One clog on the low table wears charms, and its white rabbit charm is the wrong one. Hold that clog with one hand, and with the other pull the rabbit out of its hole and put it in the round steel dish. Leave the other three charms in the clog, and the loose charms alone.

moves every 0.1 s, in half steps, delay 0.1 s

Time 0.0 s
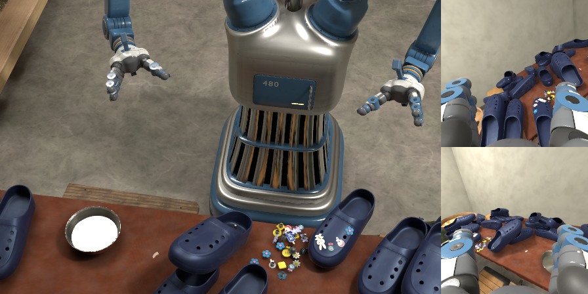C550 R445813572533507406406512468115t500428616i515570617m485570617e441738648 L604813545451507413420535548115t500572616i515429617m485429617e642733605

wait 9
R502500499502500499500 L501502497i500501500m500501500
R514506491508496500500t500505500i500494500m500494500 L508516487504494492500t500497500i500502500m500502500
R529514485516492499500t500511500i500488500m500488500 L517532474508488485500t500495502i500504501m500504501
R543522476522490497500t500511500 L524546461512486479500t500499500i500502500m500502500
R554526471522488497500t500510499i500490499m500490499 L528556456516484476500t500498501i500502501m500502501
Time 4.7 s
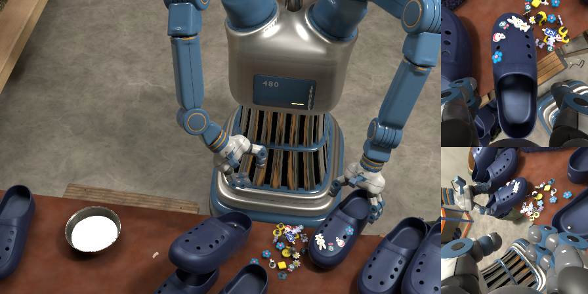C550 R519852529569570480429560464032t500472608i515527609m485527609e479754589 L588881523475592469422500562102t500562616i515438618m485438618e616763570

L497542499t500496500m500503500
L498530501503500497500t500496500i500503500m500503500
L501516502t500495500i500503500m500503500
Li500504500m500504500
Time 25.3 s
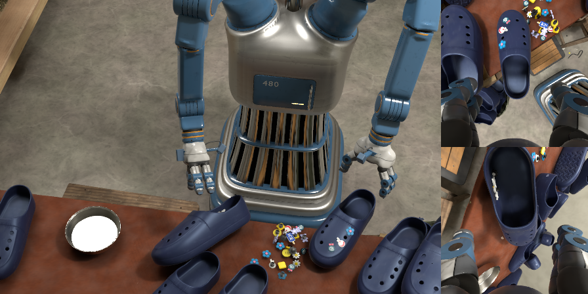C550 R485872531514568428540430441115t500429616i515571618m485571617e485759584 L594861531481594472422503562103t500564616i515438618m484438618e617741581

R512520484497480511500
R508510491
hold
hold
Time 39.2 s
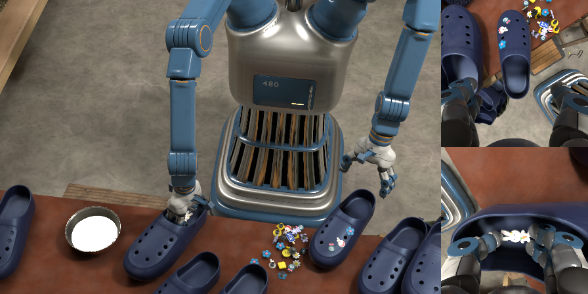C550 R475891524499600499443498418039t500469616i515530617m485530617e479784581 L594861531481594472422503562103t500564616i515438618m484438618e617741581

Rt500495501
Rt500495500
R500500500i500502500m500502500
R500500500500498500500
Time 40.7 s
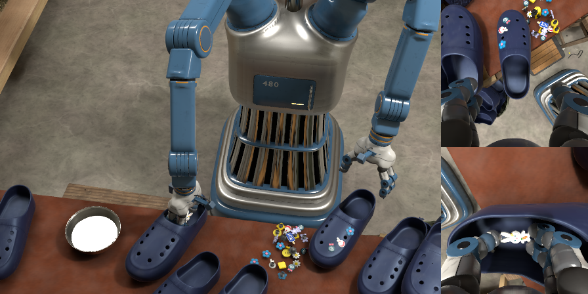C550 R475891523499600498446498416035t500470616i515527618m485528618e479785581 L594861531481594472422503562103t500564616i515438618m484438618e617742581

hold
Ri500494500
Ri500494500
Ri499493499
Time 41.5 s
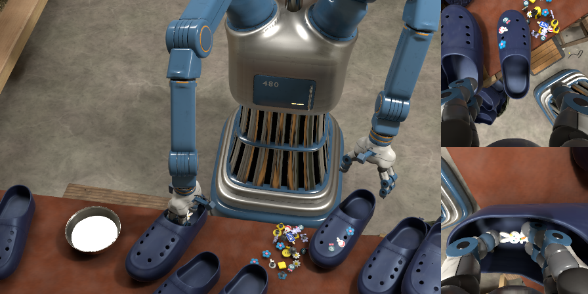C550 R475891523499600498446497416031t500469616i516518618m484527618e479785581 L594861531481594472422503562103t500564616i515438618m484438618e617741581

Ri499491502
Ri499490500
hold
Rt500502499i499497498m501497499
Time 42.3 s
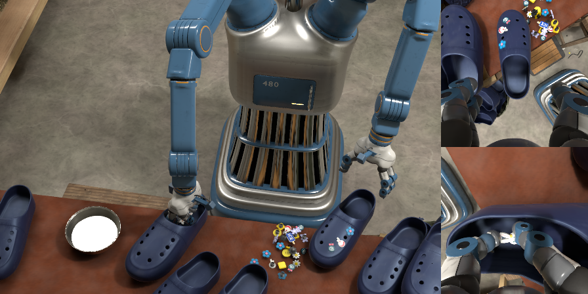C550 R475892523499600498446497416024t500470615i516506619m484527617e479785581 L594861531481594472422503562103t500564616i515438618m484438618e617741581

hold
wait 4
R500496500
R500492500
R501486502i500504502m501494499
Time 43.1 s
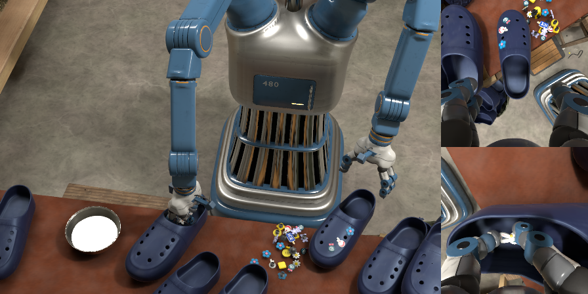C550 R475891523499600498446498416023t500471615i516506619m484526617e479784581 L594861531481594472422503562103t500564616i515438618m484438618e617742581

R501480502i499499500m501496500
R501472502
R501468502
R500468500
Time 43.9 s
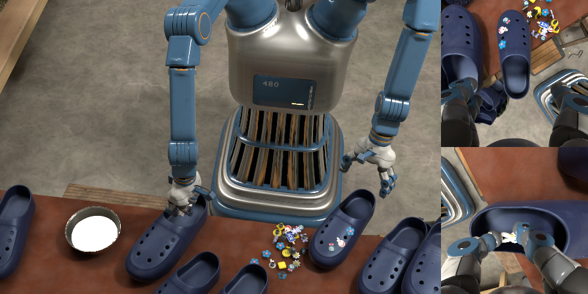C550 R475881524499600498446497416022t500471615i516507619m484525618e479775582 L594861531481594472422503562103t500564616i515438618m484438618e617741581

hold
hold
R487484500496514499500
R472470498489530499500
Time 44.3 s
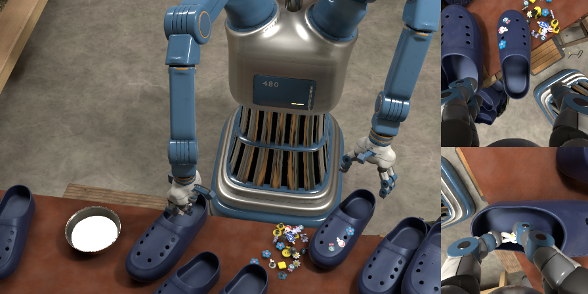C550 R474880523499600496443496418022t500471615i516507619m484525618e478773583 L594861531481594472422503562103t500564616i515438618m484438618e617742581

R456468495485536498500
R447476491485536498500
R438486490487534498500
R436494489487534498500
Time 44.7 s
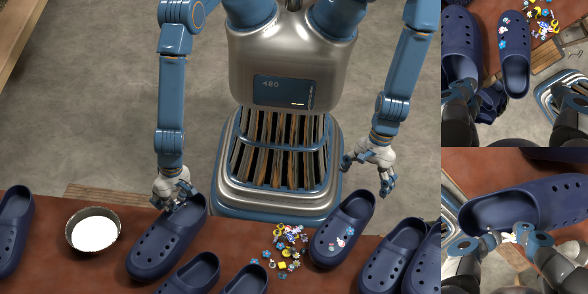C550 R463875522498599486423490437022t500471615i516507619m484525618e474769586 L594861531481594472422503562103t500564616i515438618m484438618e617741581

R434496489485536498500
R436498489485536498500
R436500489485534498500
R436502489487534498500
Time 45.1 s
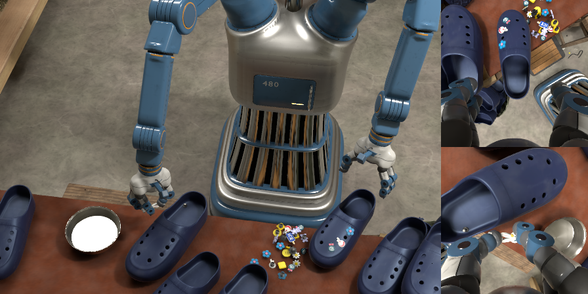C550 R449874519494597476409485461022t500471615i516507619m484525618e469771588 L594861531481594472422503562103t500564616i515438618m484438618e617741581

R436502490487534498500
R436504490485534500500
R436508490485536500500
R437512492485536498500
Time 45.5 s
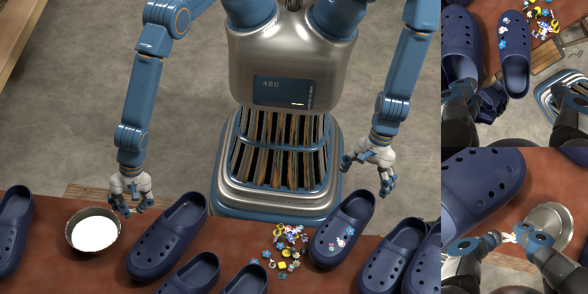C550 R435876516488594469402484488022t500471615i516507619m484525618e465776589 L594861531481594472422503562103t500564616i515438618m484438618e617741581

R437514492485534498500
R437518494485534498500
R439518494485534498500
R440518496487534498500
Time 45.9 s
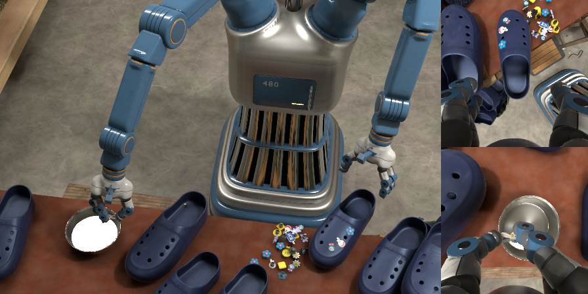C550 R420880515480590462403486519022t500471615i516507619m484525618e462784590 L594861531481594472422503562103t500564616i515438618m484438618e617741581

R450516495487530500500
R461512497490522501500
R480506498494512500500
R492500500498504501500
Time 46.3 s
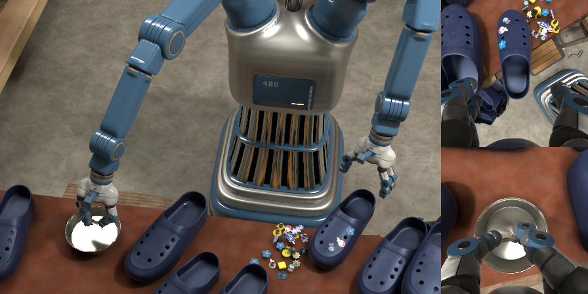C550 R413882514475588460406488533022t500471615i516507619m484525618e461792590 L594861531481594472422503562103t500564616i515438618m484438618e617741581

hold
hold
R498520501
R497538503
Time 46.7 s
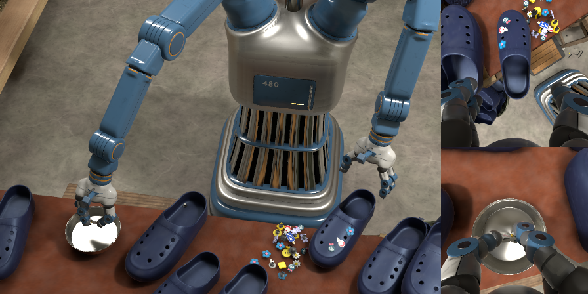C550 R412885514474588461407488534022t500471615i516507619m484525618e461794590 L594861531481594472422503562103t500564616i515438618m484438618e617741581

R497544503
R500536500
R500530500
R500520500
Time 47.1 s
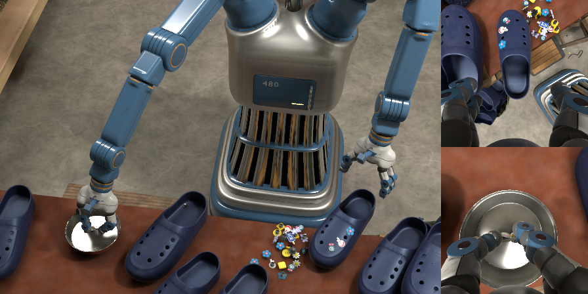C550 R412892514474588461407488533022t500471615i516507619m484525618e462804592 L594861531481594472422503562103t500564616i515438618m484438618e617741581

R500512500
R500508500
hold
hold
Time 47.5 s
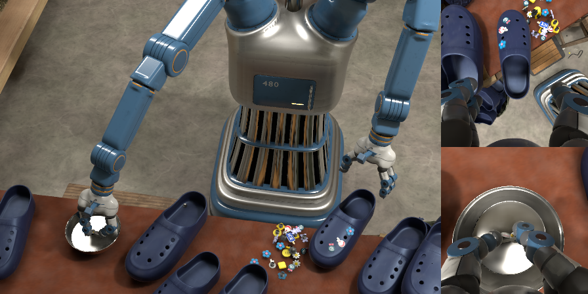C550 R412894514474588460407488533022t500471615i516507619m484525618e463808592 L594861531481594472422503562103t500564616i515438618m484438618e617741581

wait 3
Rt500501500i499505502m501499499
Rt500498500i499516501m501503499
Rt500496501i499523499m501506500
Ri499520497m501505499
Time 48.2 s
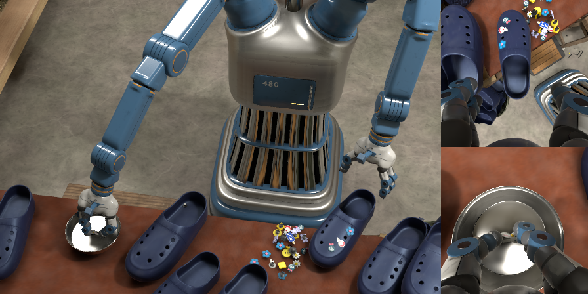C550 R412894514474588460407488533028t500470615i516513619m483529618e463808592 L594861531481594472422503562103t500564616i515438618m484438618e617741581

Ri498522497m502504500
Ri498517497m502502499
Ri499509500m501501500
Ri500503501
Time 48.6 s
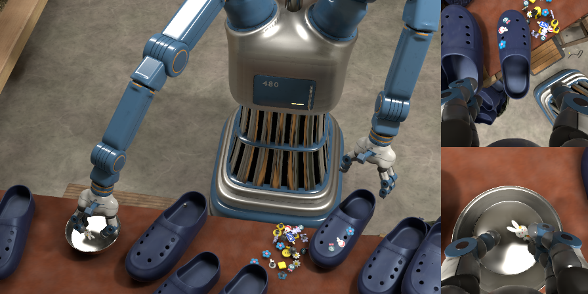C550 R412894514474588460407488533042t500468616i515533616m485532617e463808592 L594861531481594472422503562103t500564616i515438618m484438618e617741581

Ri500499501
R501498502
R501492502
R500482500
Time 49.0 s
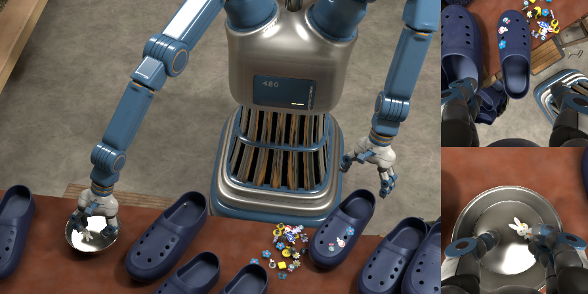C550 R412894514474588460407488533042t500467616i515532617m485532617e462806592 L594861531481594472422503562103t500564616i515438618m484438618e617742581

R500464500
R500450500
R500438500
R501442502
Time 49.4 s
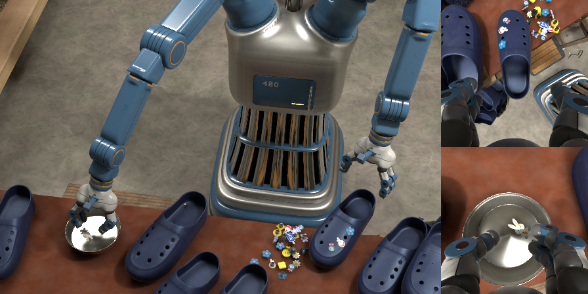C550 R412886514474588460407488534042t500467616i515532617m485532617e461794590 L594861531481594472422503562103t500564616i515438618m484438618e617742581

R500462500
hold
hold
hold
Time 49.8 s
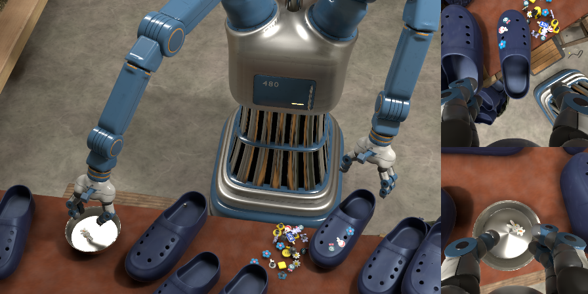C550 R412879514474588460407488533042t500467616i515532617m485532617e461789590 L594861531481594472422503562103t500564616i515438618m484438618e617742581

R516492503503504497500t500497500i500502500m500502500
R531486505505506494500t500491500i500508500m500508500
R544478505505508494500t500486500i500514500m500513500
R551478509505508494500t500482500i500518500m500518500
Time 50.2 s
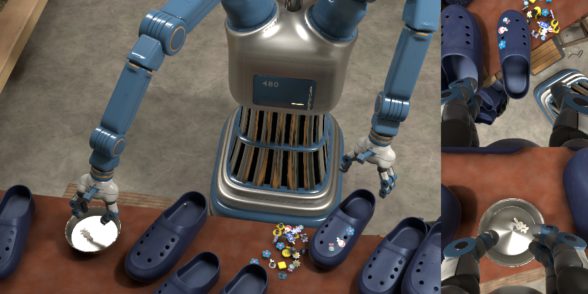C550 R416877515475590463407490536050t500463616i515535617m485535618e464783588 L594861531481594472422503562103t500564616i515438618m484438618e617741581

R555478510506508494500t500481500i500520500m500520500
R557480509506508492500t500480500i500520500m500520500
R559484507506508492500t500480499i500517500m500520499
R558486505506508494500t500485500i500516500m500516500
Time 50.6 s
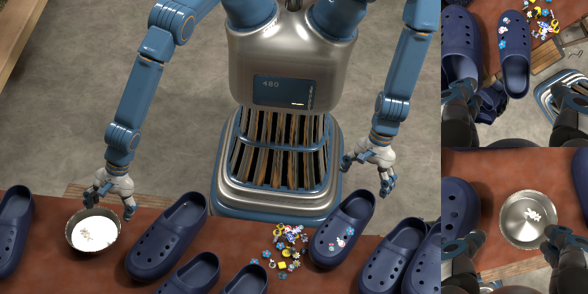C550 R429873517478592468409493542092t500442617i515557618m485556618e471773586 L594861531481594472422503562103t500564616i515438618m484438618e617741581

R560490504506508494500e531474492
R562492504505508494500i500507499m500506499
R561496502505508494500t500498499
R561498500506506494500t500498499
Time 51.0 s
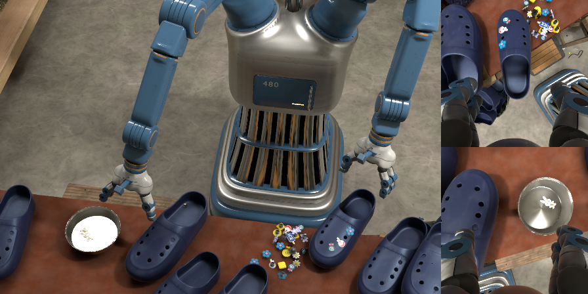C550 R442871518480594473412495547115t500430616i515570617m485570618e479768584 L594861531481594472422503562103t500564616i515438618m484438618e617742582

R561502500506506492500
R560502498504508492500
R560504498505508494500
R562504497506508494500
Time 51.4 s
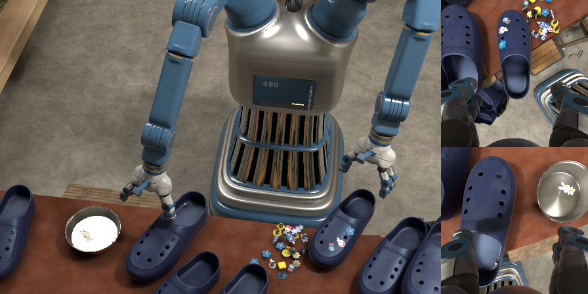C550 R455871517484596477414498552115t500428615i515571617m485571617e487766582 L594861531481594472422503562103t500564616i515438618m484438618e617742582

R562504497506508492500
R558504497505508494500
R544504499503506495500
R529500499
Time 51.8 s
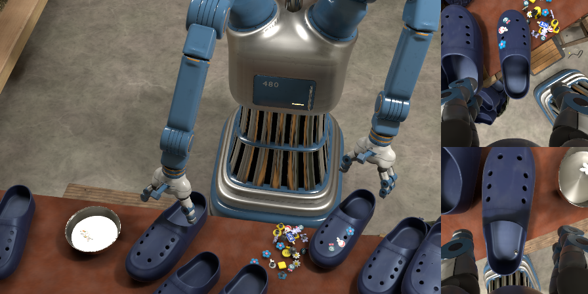C550 R468873517487598482417499556115t500428615i515571617m485571617e494767580 L594861531481594472422503562103t500564616i515438618m484438618e617742581

R515500500501502497500
R504498501502500499500
hold
hold
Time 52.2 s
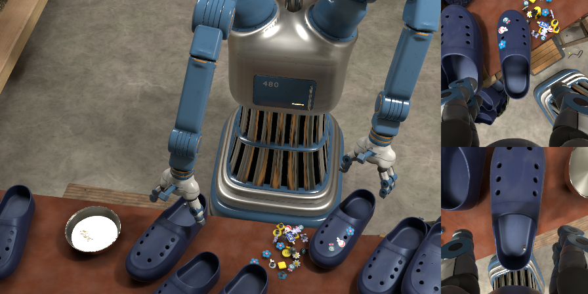C550 R471873517488598483418500557115t500428615i515571617m485571617e495767580 L594861531481594472422503562103t500564616i515438618m484438618e617742581

R497522497t500502500i500496500m500497500
R495546491t500506500i500494500m500494500
R493558492
R493554492t500505500i500495500m500495500
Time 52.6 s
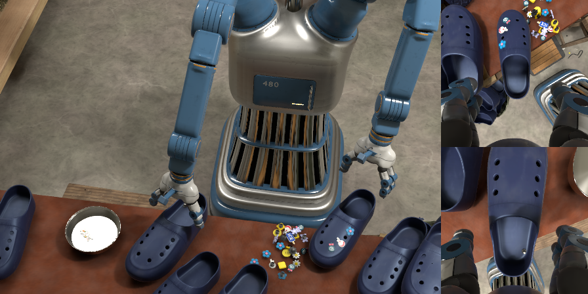C550 R470881515488598483418500557111t500432616i515565617m485566618e494775578 L594861531481594472422503562103t500564616i515438618m484438618e617742581

R496542493t500505500i500495500m500495500
R496530495t500505500i500495500m500495500
R499514498t500505500i500495500m500495500
R500504500t500505500i500495500m500496500
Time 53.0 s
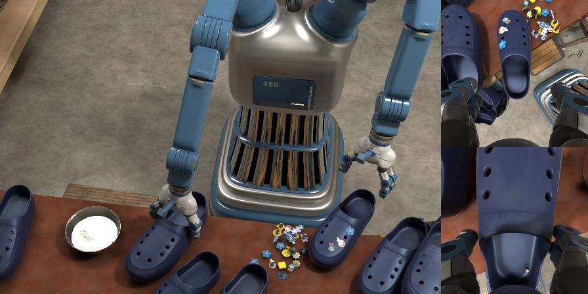C550 R469888514488598483418500557101t500437616i515561617m485561618e493782578 L594861531481594472422503562103t500564616i515438618m484438618e617742582

Rt500505500i501500500m500496500
Rt500499500i500501500m500495500
Rt500501500i500498500m500499500
Rt500511501i500489501m500493501
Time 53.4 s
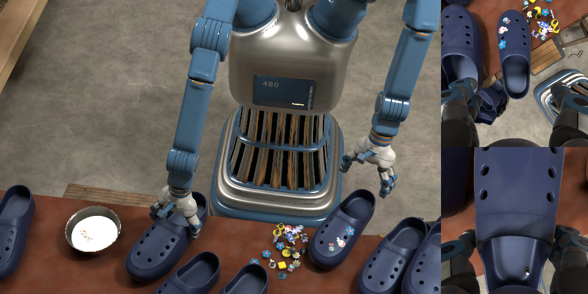C550 R469888514488598483418500557098t500439616i515560617m485558617e493782578 L594861531481594472422503562103t500564616i515438618m484438618e617742581

Rt500522501i500481501m500485501
Rt500529499i500476501m500478501
Rm500478500
Rt500528498i500476500m500477500
hold
Rt500528498
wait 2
R502488499495502504500
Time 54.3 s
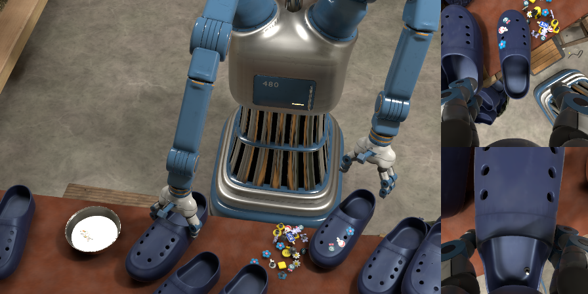C550 R469888514488598483418500557093t500442616i515558617m485557618e493782578 L594861531481594472422503562103t500564616i515438618m484438618e617742581

R504474499490504507500
R508456500487504510500
R512444498487502510500
R525448494487502510500
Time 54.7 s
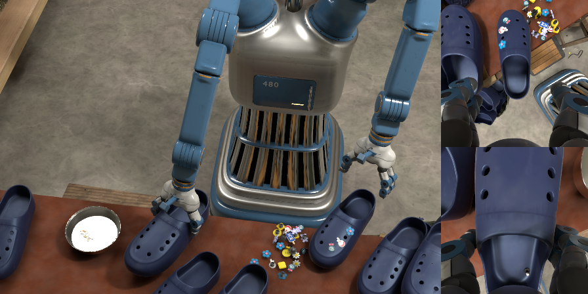C550 R470880514481595475419500559093t500442616i515558617m485557618e499772578 L594861531481594472422503562103t500564616i515438618m484438618e617742582

R537458491488504510500
R546470486488504510500
R550480485487504510500
R554486485488504510500
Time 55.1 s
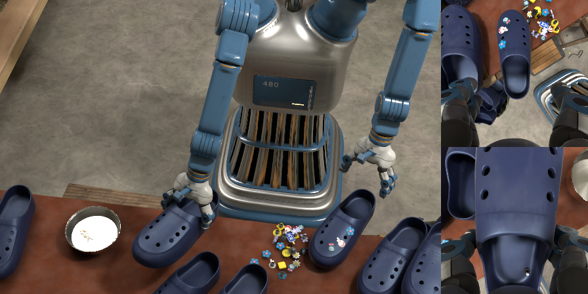C550 R481873511473590466421500562093t500442616i515558617m485557618e513768579 L594861531481594472422503562103t500564616i515438618m484438618e617742581

R553486483488504510500
R553488483487502510500
R554490485487502510500
R556494485487504510500
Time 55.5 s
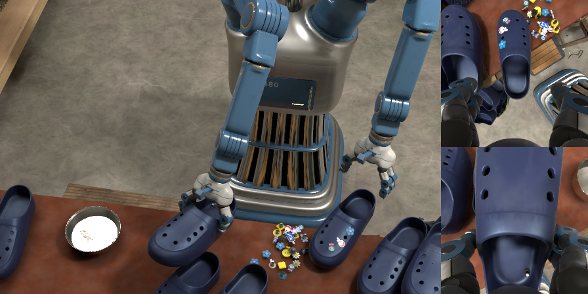C550 R491871508467585460423500563093t500442616i515558617m485557618e530770581 L594861531481594472422503562103t500564616i515438618m484438618e617742581

R555500483488504510500
R553510483492502507500
R548516487497500503500
R533514492
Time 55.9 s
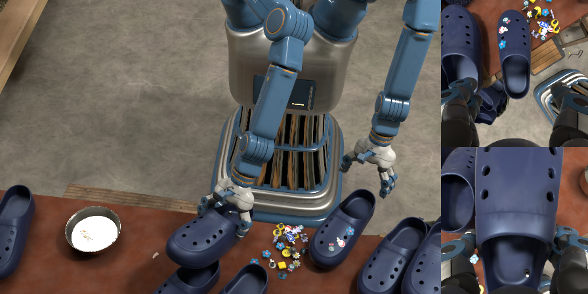C550 R503873504462581456424500565093t500442616i515558617m485557618e542779584 L594861531481594472422503562103t500564616i515438618m484438618e617742582

R519510494
hold
R503500501
hold
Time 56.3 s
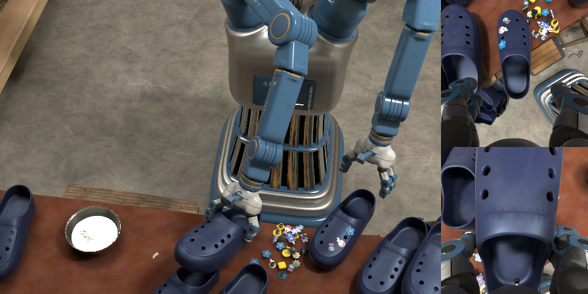C550 R506875503462581456424500565093t500442616i515558617m485557618e544781585 L594861531481594472422503562103t500564616i515438618m484438618e617742582

hold
hold
hold
R501506504496496501500
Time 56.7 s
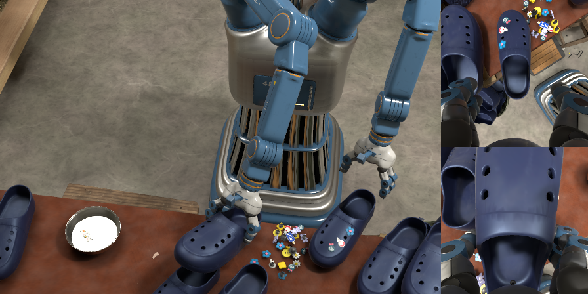C550 R506875503462581455423500564093t500442616i515558617m485557618e544781585 L594861531481594472422503562103t500564616i515438618m484438618e617742581

R502514508492494502500
R502516508
R503510501
R500508500
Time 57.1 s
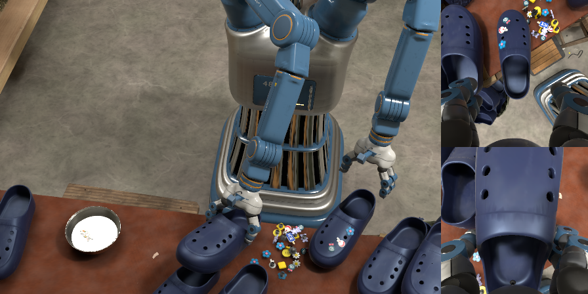C550 R506878504463579452422501563093t500442616i515558617m485557618e545783585 L594861531481594472422503562103t500564616i515438618m484438618e617742581

R501508502
R501504502
R501504502
hold
